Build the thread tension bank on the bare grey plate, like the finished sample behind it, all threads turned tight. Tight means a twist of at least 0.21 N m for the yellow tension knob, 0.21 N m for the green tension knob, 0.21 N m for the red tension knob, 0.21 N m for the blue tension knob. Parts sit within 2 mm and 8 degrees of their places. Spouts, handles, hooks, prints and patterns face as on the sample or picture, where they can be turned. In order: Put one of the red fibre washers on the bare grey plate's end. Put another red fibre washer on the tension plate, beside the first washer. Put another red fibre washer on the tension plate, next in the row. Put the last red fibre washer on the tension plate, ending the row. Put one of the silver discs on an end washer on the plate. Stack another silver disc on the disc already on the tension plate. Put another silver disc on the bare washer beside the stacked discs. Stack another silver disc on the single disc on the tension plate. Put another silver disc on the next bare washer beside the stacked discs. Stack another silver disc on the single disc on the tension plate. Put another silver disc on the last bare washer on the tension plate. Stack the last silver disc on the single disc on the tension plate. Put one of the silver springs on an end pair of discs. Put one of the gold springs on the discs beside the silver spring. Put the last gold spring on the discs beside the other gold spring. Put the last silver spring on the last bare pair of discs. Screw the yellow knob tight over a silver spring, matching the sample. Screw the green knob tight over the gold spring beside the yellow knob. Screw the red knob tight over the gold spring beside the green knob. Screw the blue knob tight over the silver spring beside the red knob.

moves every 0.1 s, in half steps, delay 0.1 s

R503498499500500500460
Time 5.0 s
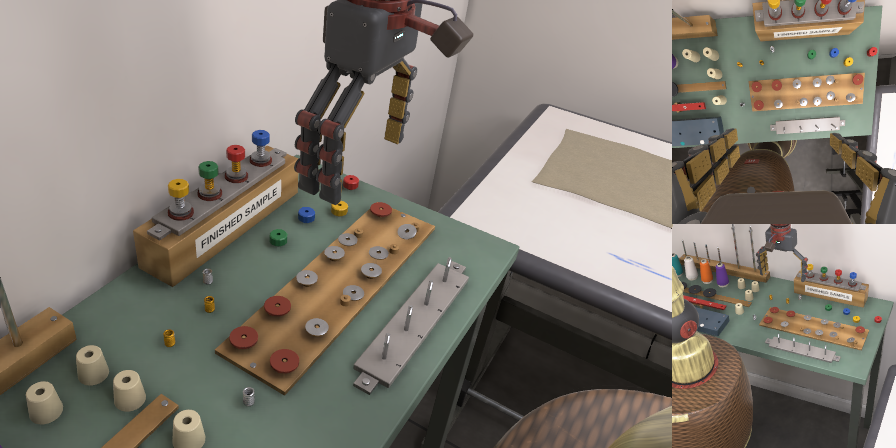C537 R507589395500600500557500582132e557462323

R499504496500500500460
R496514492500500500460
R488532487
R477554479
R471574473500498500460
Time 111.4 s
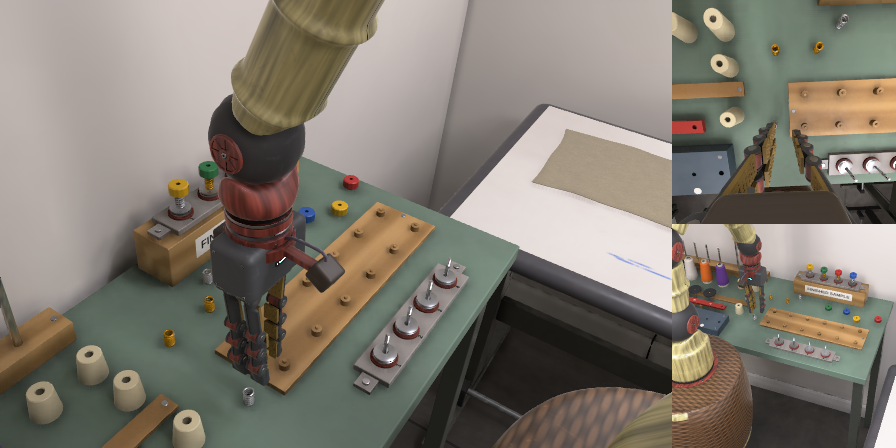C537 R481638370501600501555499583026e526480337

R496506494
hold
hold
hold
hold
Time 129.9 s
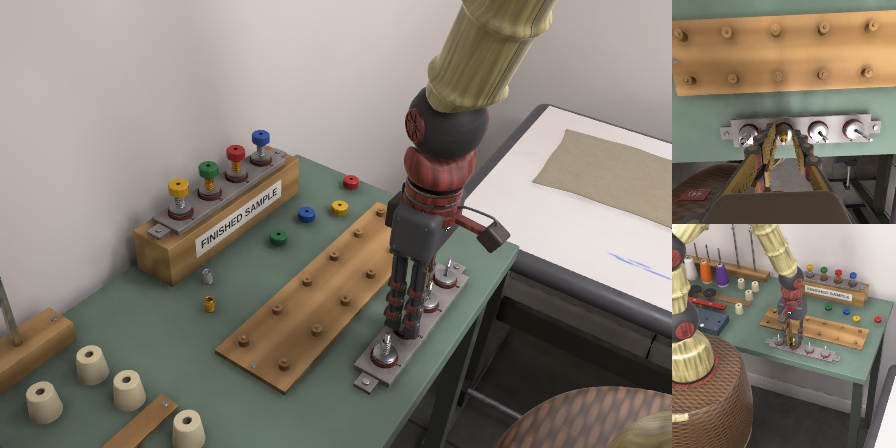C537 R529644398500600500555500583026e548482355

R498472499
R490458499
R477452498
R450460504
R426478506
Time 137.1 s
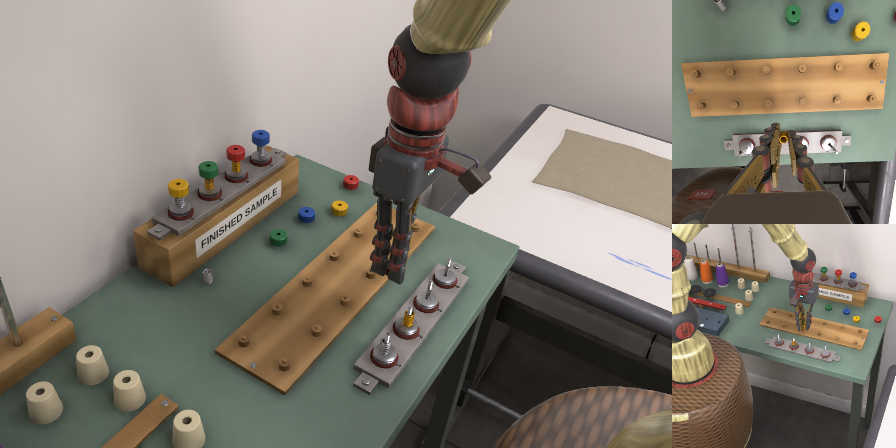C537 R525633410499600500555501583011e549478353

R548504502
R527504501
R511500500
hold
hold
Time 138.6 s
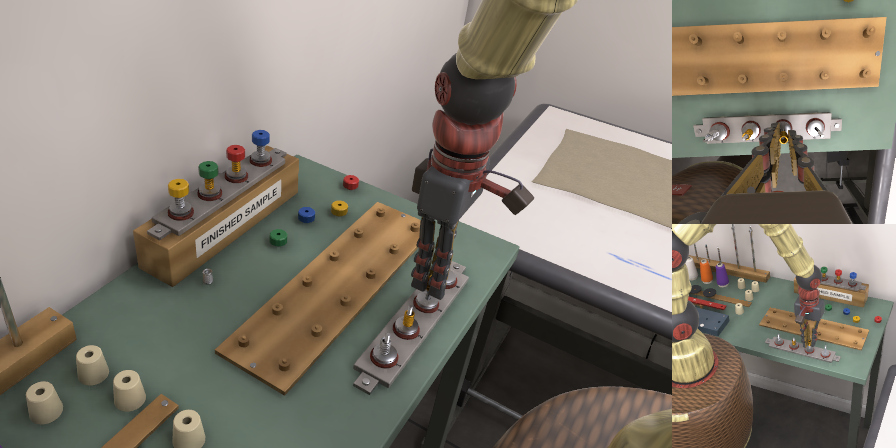C537 R537641411500600500555500583012e553482359

R501504496
hold
hold
R501498498500500500515
R501498498
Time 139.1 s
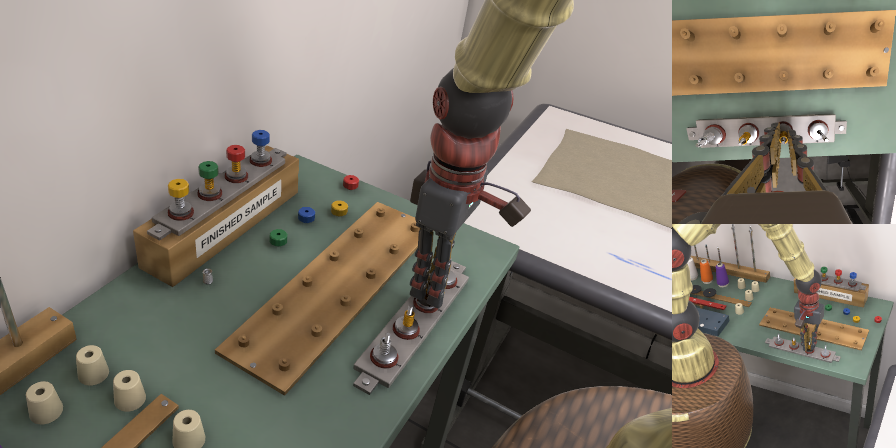C537 R537644411500600500555500583011e552484361

hold
hold
hold
hold
hold
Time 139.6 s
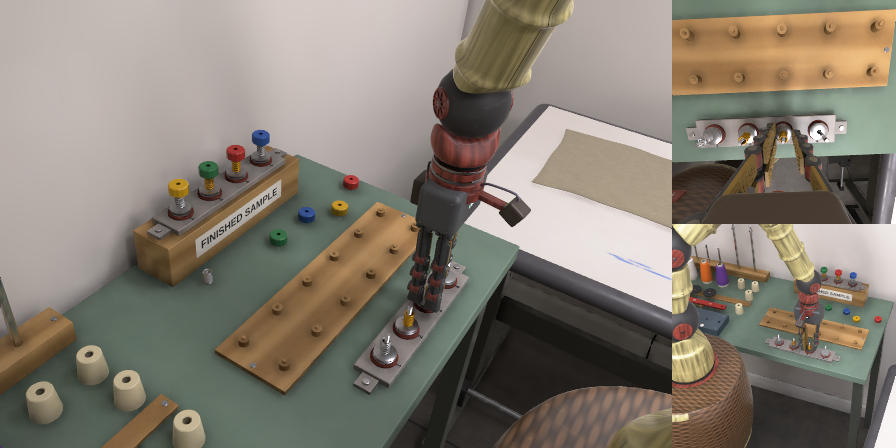C537 R537644411500600500555500583026e552484361

hold
hold
hold
R499496496
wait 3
R501486498
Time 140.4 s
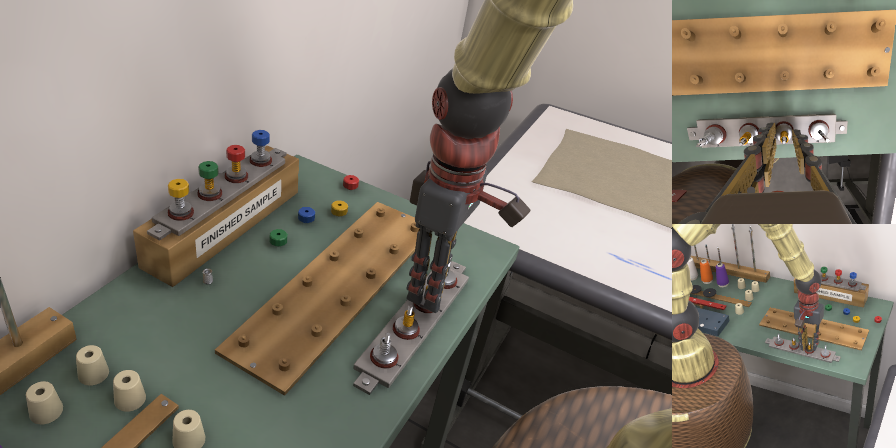C537 R537644410500600500555500583026e552484361

R499472497
R491458497
R479452499500498500500
R452462504500494500500
R426478506500490500500
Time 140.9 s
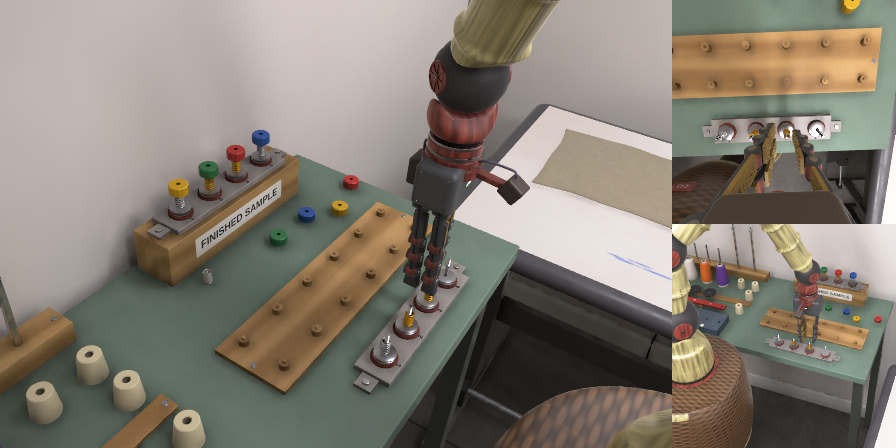C537 R533636411500600501554500584026e553480356

R408490508498488499500
R400496508498486499500
R397500509499486502500
R400498508501486503500
R400498508501486503500
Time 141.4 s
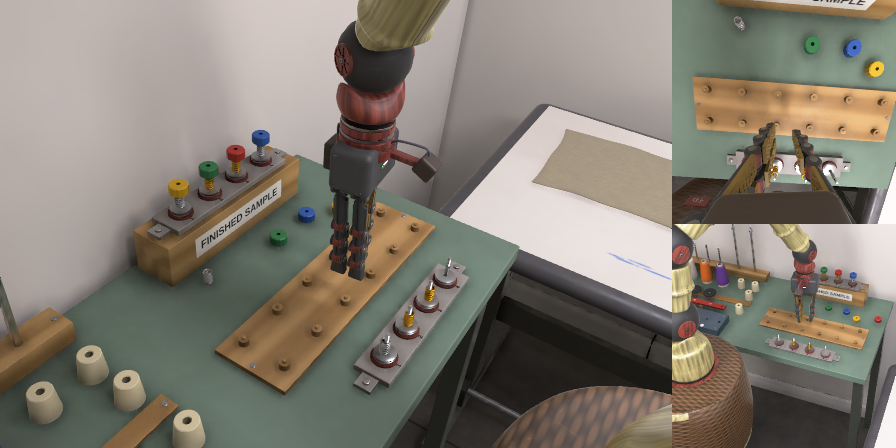C537 R507634413501600500544500590026e541482357

R400498508501486503500
R399500510499486502500
R399500510499486502500
R399502510501486503500
R404504507501486503500
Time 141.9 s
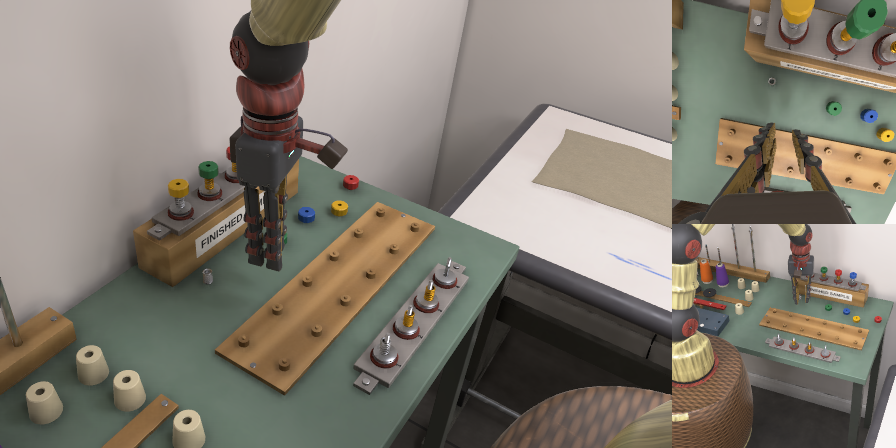C537 R479635416501600500532500595026e526489360

R422510505499488502500
R439512506501490503500
R461512503
R478508501
R491502501
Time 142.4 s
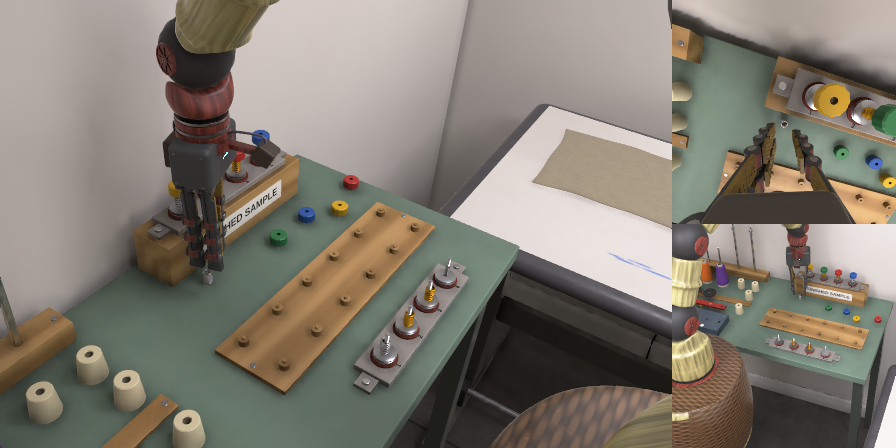C537 R461639418501600500523500597026e514497363

hold
R503498499
hold
hold
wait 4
R501510503
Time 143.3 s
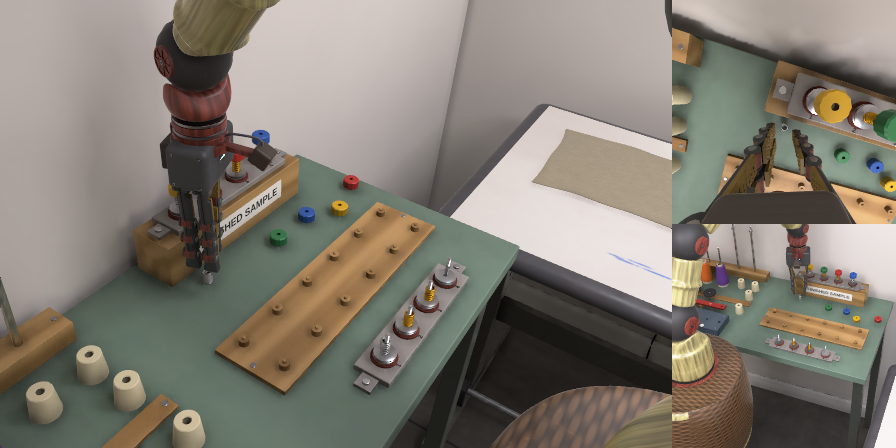C537 R460639418500600501523500597026e514497363

R499524504
R497536501
R497540501
R503532499
R503516499
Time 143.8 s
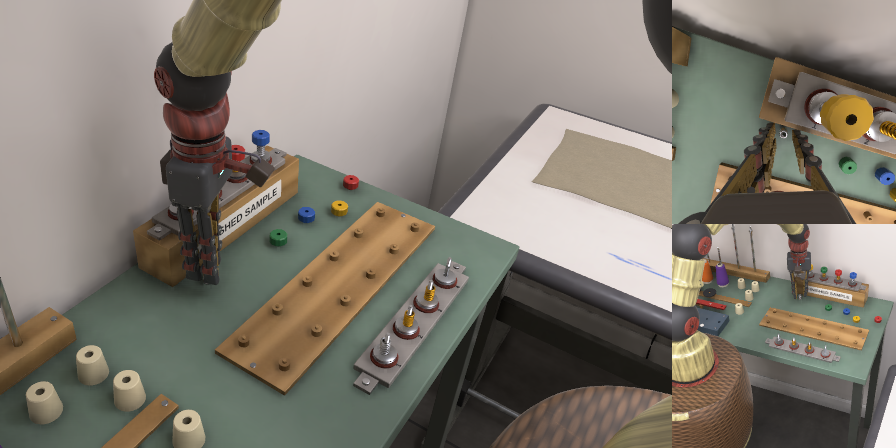C537 R460647419500600500524500597026e511502366

R503504499
hold
hold
R501496498500500500482
hold
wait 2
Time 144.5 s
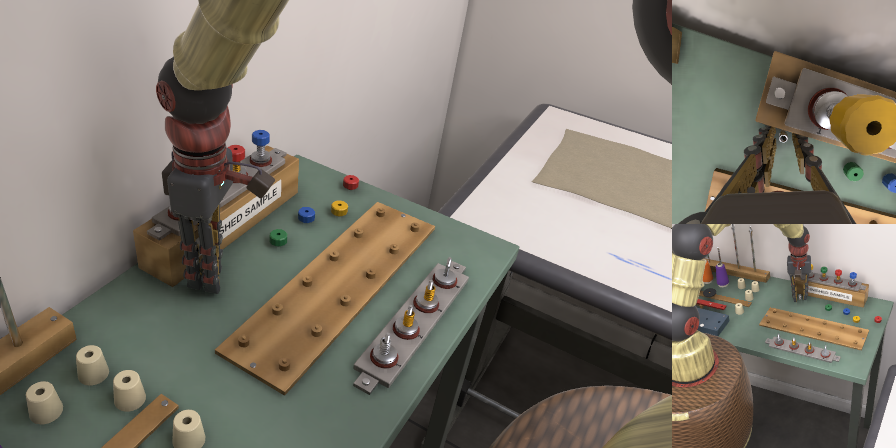C537 R460650418500600500524500597026e511504366

hold
hold
hold
hold
hold
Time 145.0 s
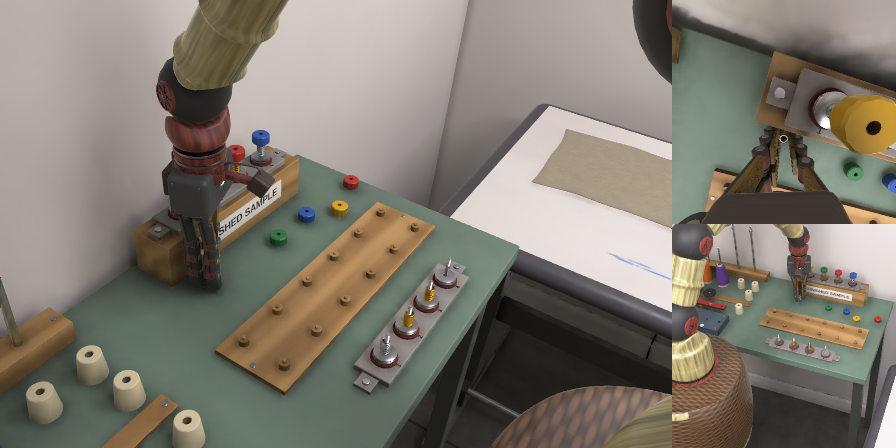C537 R460650418500600500523500597012e511504366

R503498499500500500496
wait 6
R501484498
R503470499
R503446499
R509434499
R527434501500504500500
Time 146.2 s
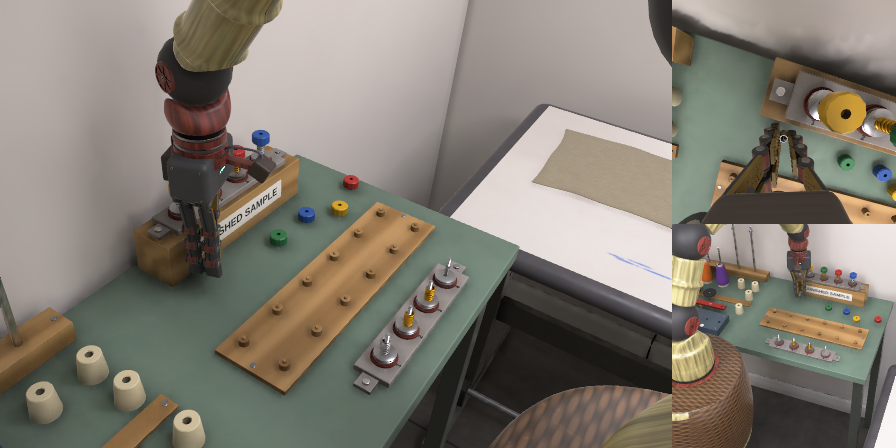C537 R460642418500600501523499597012e513500364

R552452501498508499500
R579472504498512499500
R598488504498514499500
R607496503500514500500
R607496503501512498500
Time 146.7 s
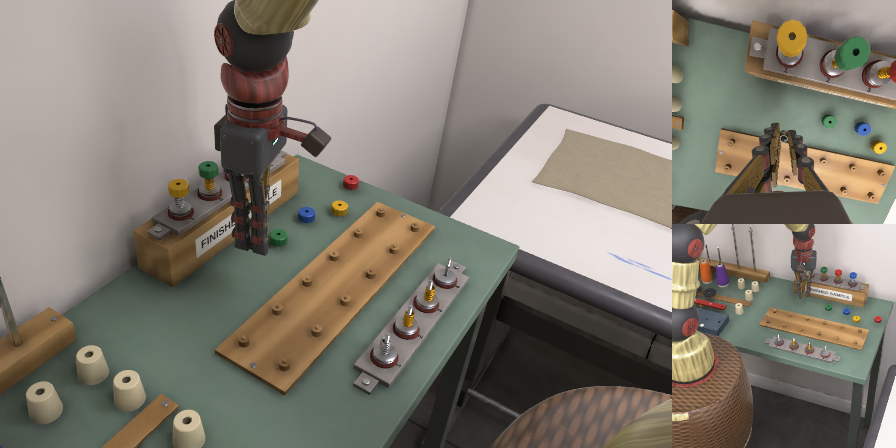C537 R479633419499600500533501594012e524490361

R605496503501512498500
R605498503501512498500
R605498503501512498500
R605496503499514497500
R605496503499514497500
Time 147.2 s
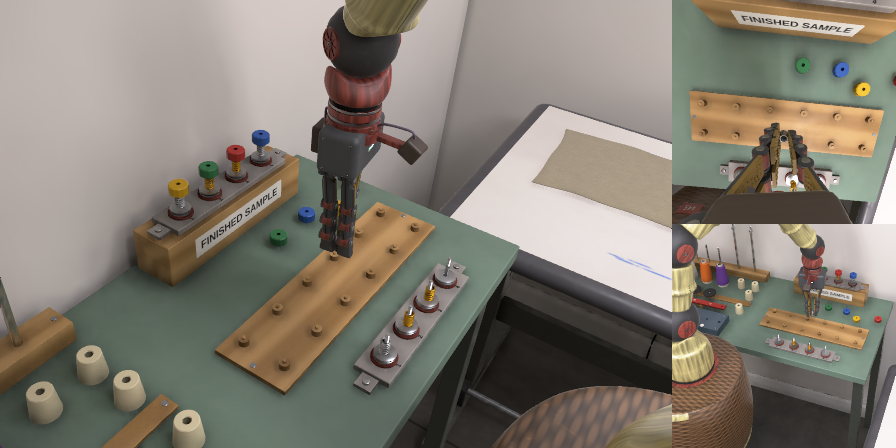C537 R511633421499600500545501589012e542484361

R604498504501512498500
R602498504501512498500
R601498501501512498500
R589500501501508498500
R570502501501506498500
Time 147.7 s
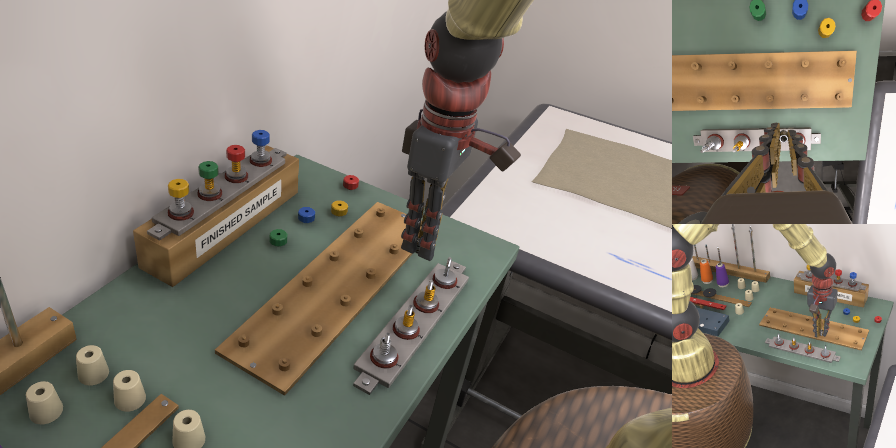C537 R536633422499600500554501584012e553481361

R546502501
R527502501
R513500498
hold
hold
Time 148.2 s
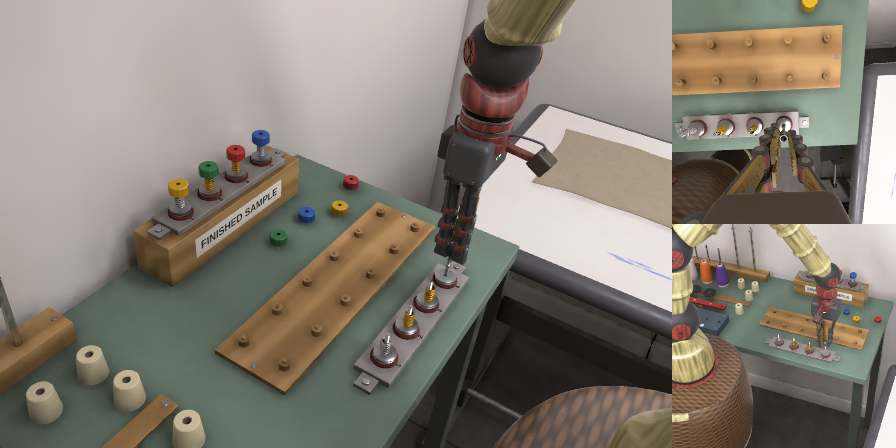C537 R546635423499600500556500583012e558481361

R499498497
hold
hold
hold
R499496497
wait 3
R501502498
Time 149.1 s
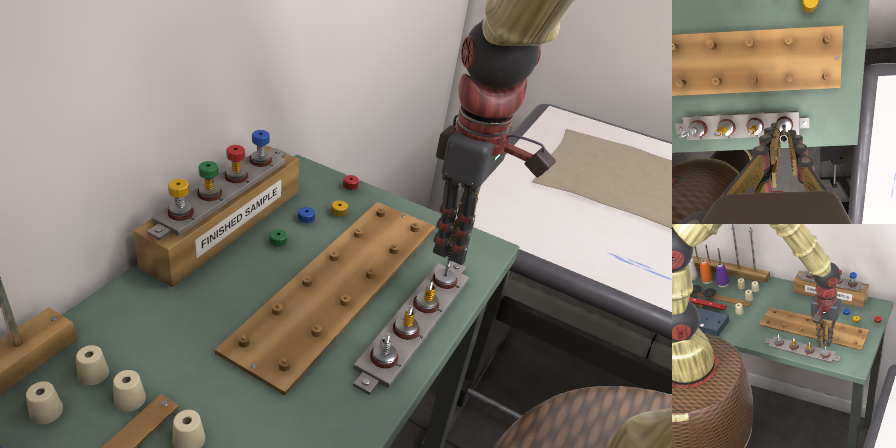C537 R545635423500600500556500583012e558482361

R500506500
R500510500
R501514498
R501524496
R501532498
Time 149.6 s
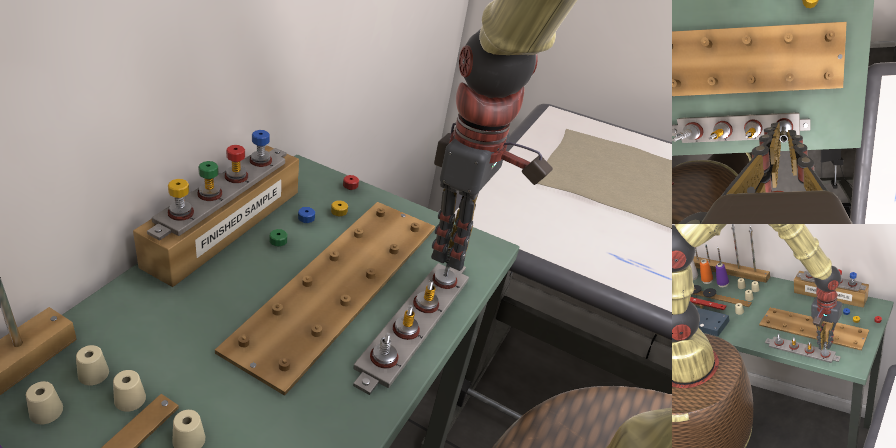C537 R545638423500600500556500583012e557483364

R499530497
R499518497
R501504496
hold
hold
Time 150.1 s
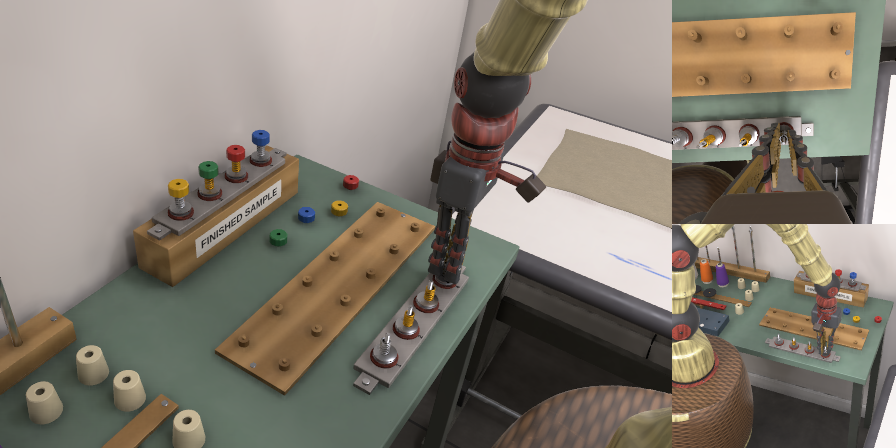C537 R545644423500600500556500583012e557487367

hold
R501498498500500500514
hold
hold
hold
hold
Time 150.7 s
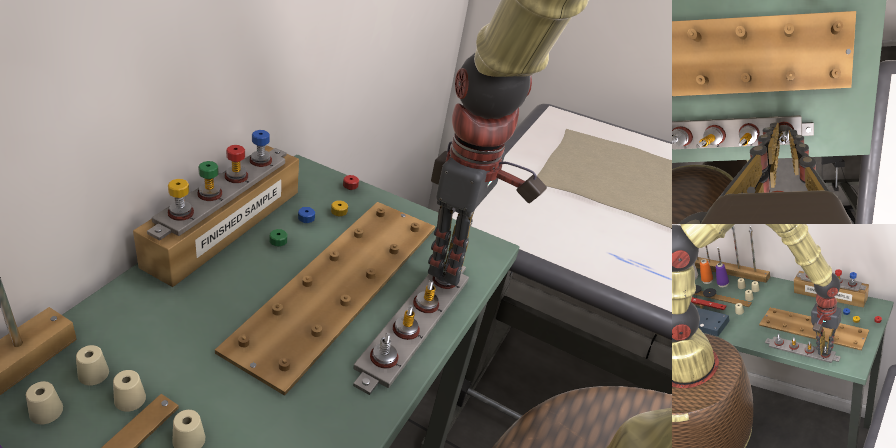C537 R545645423500600500556500583019e557487368

hold
hold
hold
R499484497
R498472499500500500513
R494456506
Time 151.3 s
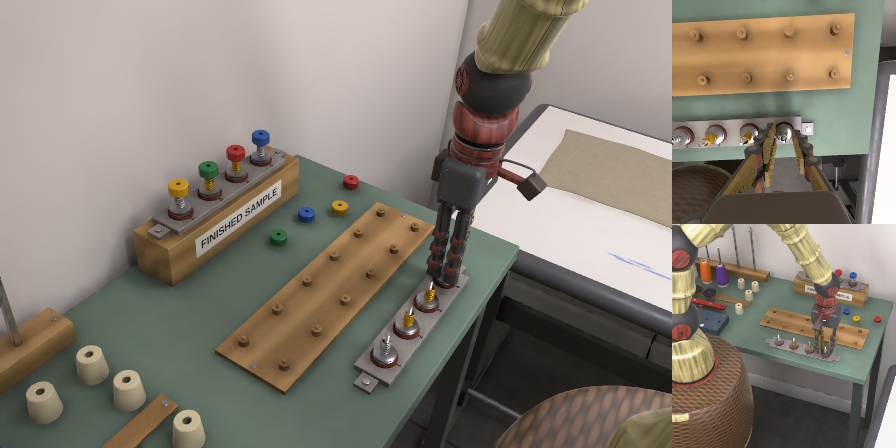C537 R545643423500600500556500583026e557486367

R484450516
R464462536
R447480556
R433494570
R429498575
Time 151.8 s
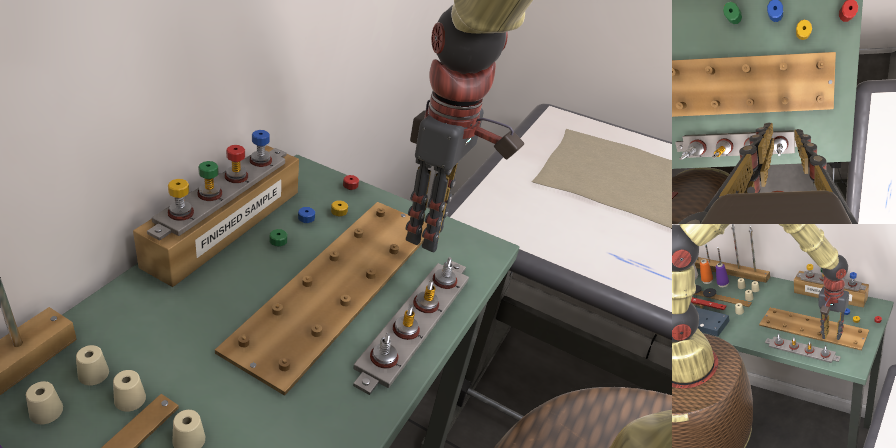C537 R536634433500600500556500583038e554485366

R429498575
R430498573
R431502571502500501500
R431504571
R441508560
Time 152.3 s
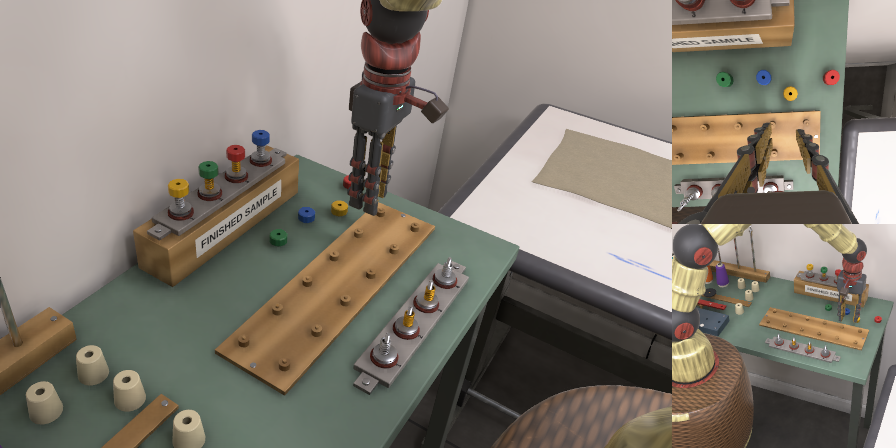C537 R516635454500600499556501583039e543495379

R454512548
R472512531
R484508516
R494502504
hold
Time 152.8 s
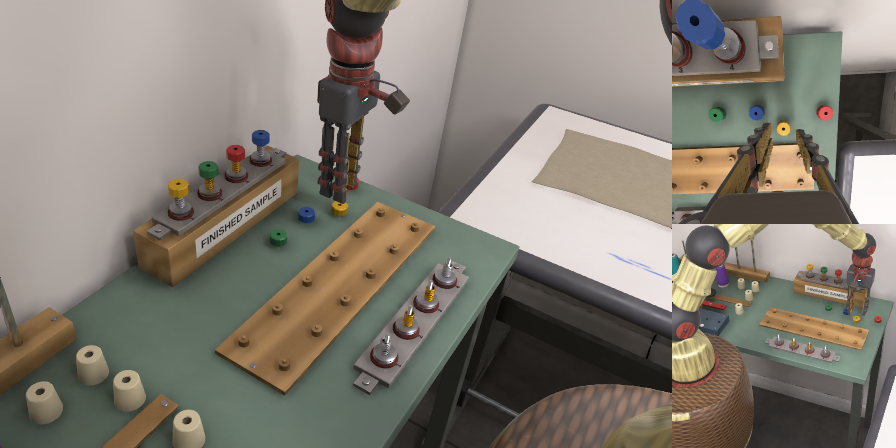C537 R506639464500600499555501583039e537505387

hold
hold
hold
R501508496
R502522494
R502534494
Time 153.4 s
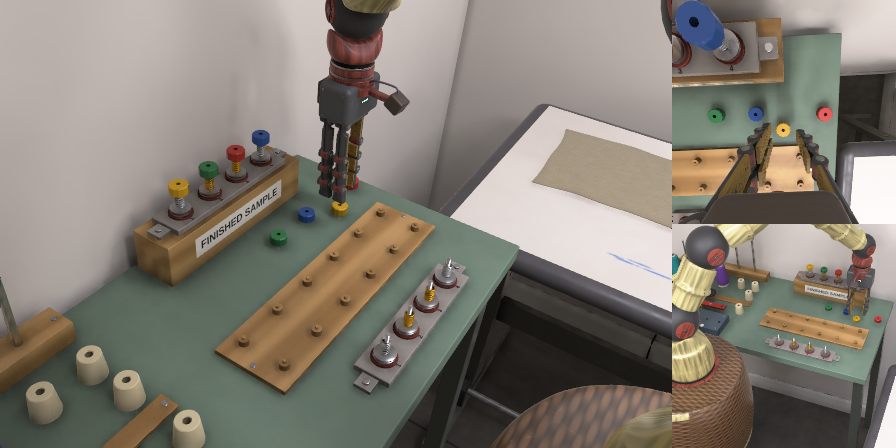C537 R506641464500600500555500583039e537506388

R501536496
R501528496
R501516496
hold
R501498496
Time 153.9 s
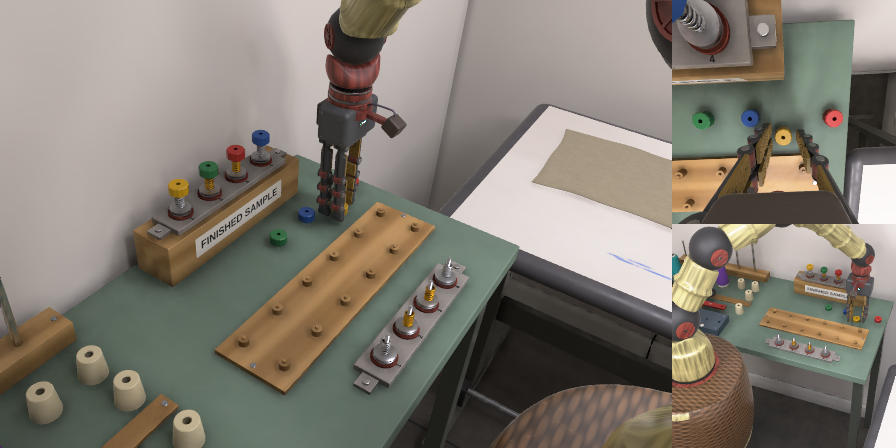C537 R507649464500600500555500583039e536510390

hold
R501498498500500500483
hold
hold
hold
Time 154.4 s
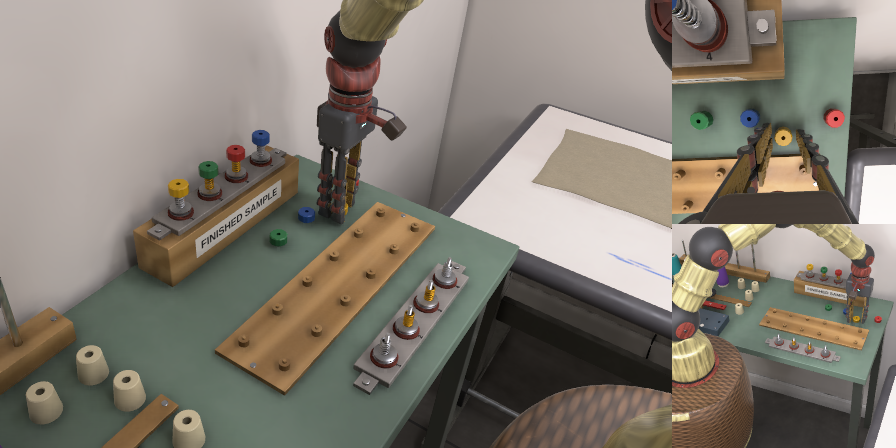C537 R507649464500600500555500583039e536510390

hold
hold
hold
hold
R499496497500500500493
hold
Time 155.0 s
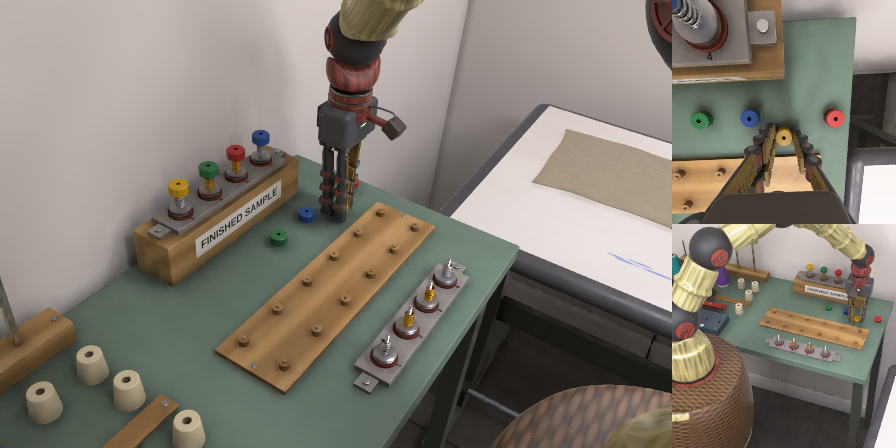C537 R507649464500600500555500583026e536510390

R501496496
hold
hold
R501496498502500501504
hold
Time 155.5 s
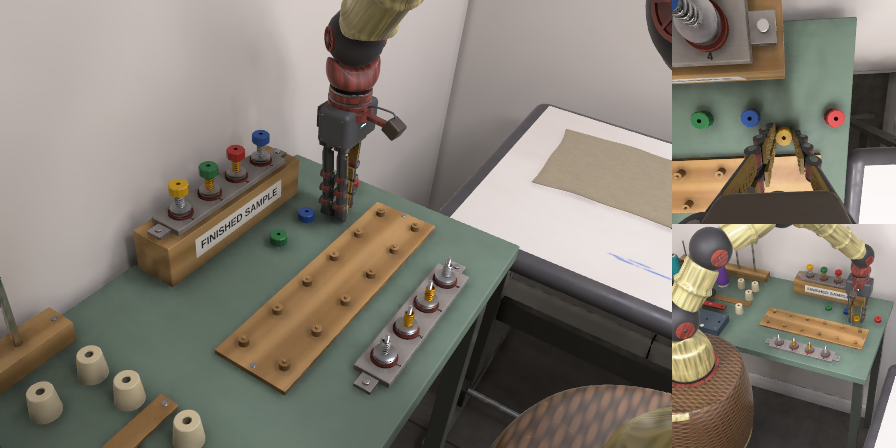C537 R507649464500600500555500583026e536510390

hold
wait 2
R501482498
R501464496500498500500
R500442494500492500500
R503430486498484499500
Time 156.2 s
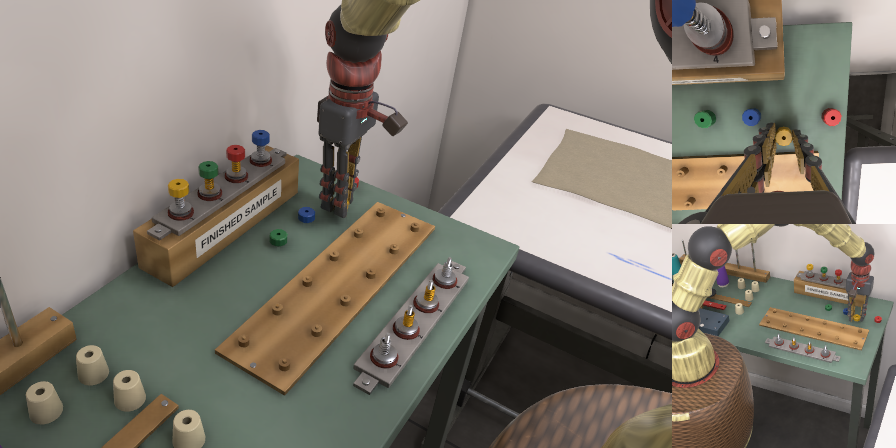C537 R507646464500600500555500584026e537508389

R507436462498460499500
R510454434500434500500
R514474410500414500500
R517488396499404497500
R519498390499400497500
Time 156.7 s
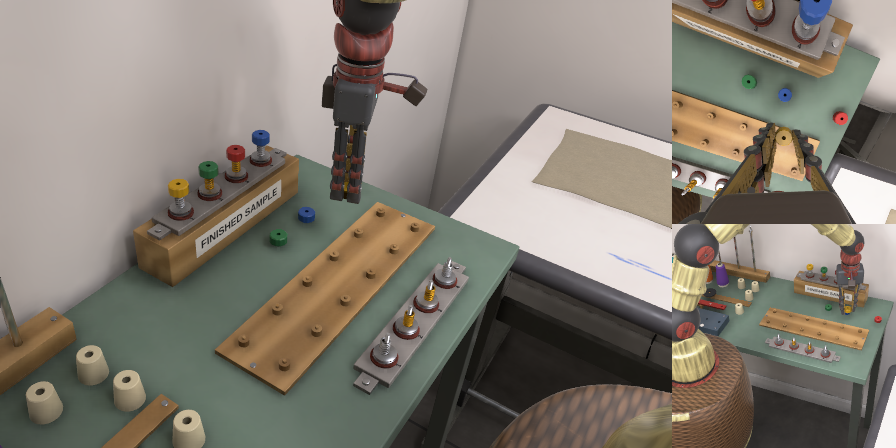C537 R509633451499600501510499599026e540494377

R518498392498400499500
R519496390498400499500
R519496390498400499500
R519496390498398499500
R519496390498398499500
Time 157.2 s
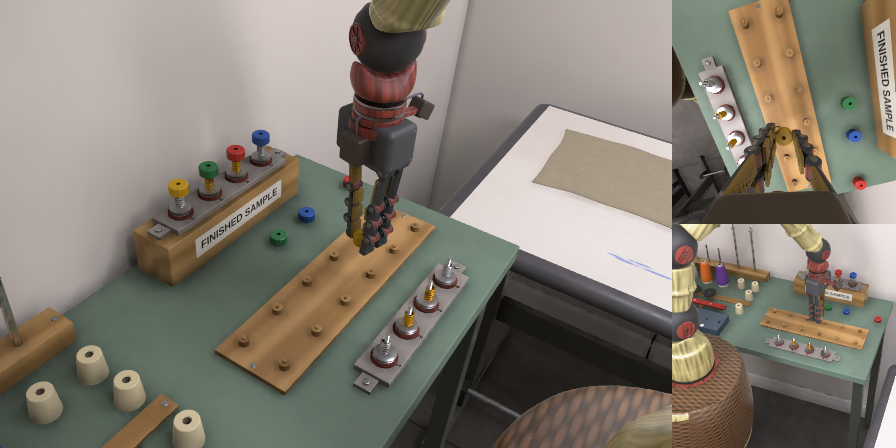C537 R514633422500600501425499566026e543483360

R519498390498400499500
R518498394498404499500
R516500404496426499500
R514502422498454499500
R509504448497478501500
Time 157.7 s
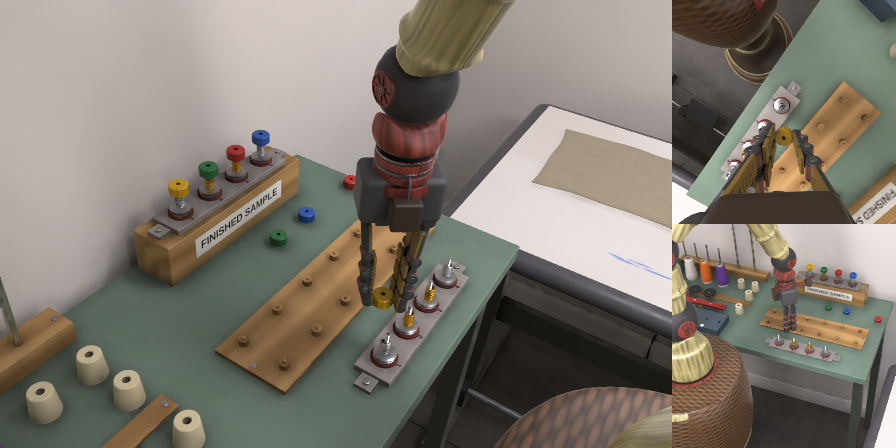C537 R519633393500600501401501485026e547476344

R507504468
hold
R501498496
R501496498500500500500
hold
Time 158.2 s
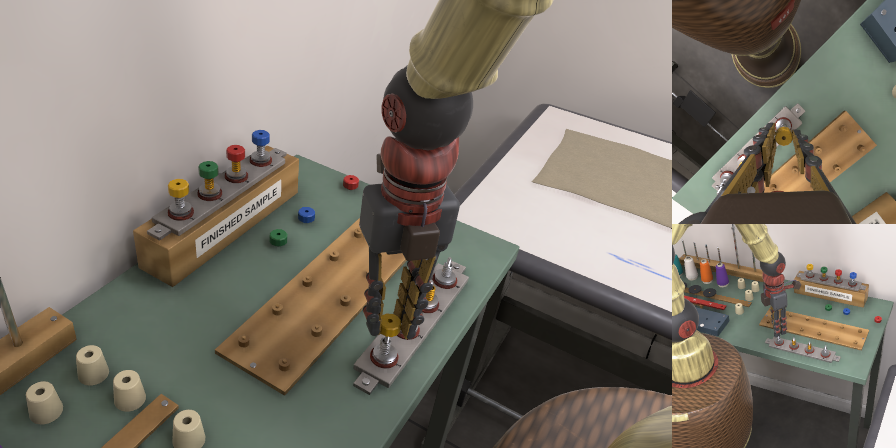C537 R520634385500600500403500475026e548475340

R503498499
R503502499
R502504501
R502506501
R501506498
